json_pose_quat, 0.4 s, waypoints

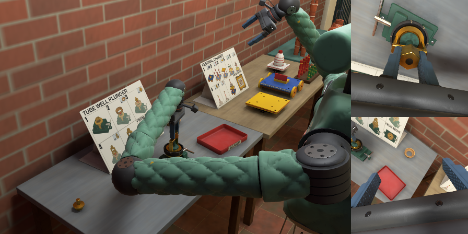R 515 -507 544, 73 14 -67, 51 -77 39, 110. L 690 -147 168, 0 0 -100, -5 100 0, 29. Camera 80 1105 1008, 38 -79 -48, -89 -45 2
{"right": {"position": [0.515, -0.507, 0.544], "rotation": [0.072, 0.852, 0.331, 0.400], "gripper": 0.110}, "left": {"position": [0.690, -0.147, 0.168], "rotation": [0.001, 0.023, -1.000, 0.001], "gripper": 0.029}}

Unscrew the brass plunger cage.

{"right": {"position": [0.516, -0.507, 0.544], "rotation": [0.073, 0.851, 0.331, 0.401]}, "left": {"position": [0.690, -0.146, 0.169], "rotation": [0.001, 0.448, -0.894, 0.000], "gripper": 0.000}}
